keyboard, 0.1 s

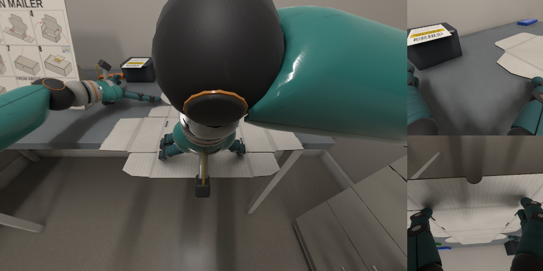R -4 239 189, -5 90 42, -100 -4 -3, 126, tips 0 -86 138, 12 85 140, -12 85 140. L -236 232 481, 46 33 82, 85 12 -52, 126, tips 0 102 125, 12 -102 129, -12 -102 129. Base. Head 0 45. Camera 1018, 0 71 71, 100 0 0

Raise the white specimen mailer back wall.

R> a1 f4 L> d3 f1 w3 e3
